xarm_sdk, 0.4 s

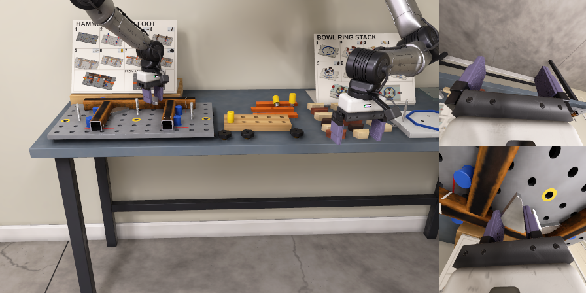R -172 -412 98, 0 0 -100, 56 -83 1, 38. L 446 49 180, 0 0 -100, 0 -100 0, 94. Base. Camera 1278 -462 593, -88 18 -44, 20 98 0
right.set_servo_cartesian([-171.9, -411.6, 97.5, 179.6, -0.1, 33.7])
right.set_gripper_position(340)
left.set_servo_cartesian([446.0, 49.5, 179.6, -180.0, 0.0, 0.0])
left.set_gripper_position(850)
base.move(0.0, 0.0, 0.0)

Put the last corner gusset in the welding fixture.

right.set_servo_cartesian([-171.2, -417.1, 92.0, 179.8, -0.1, 35.8])
right.set_gripper_position(2)
left.set_servo_cartesian([445.9, 49.5, 179.6, -180.0, 0.0, 0.0])
base.move(0.1, 0.1, 0.0)
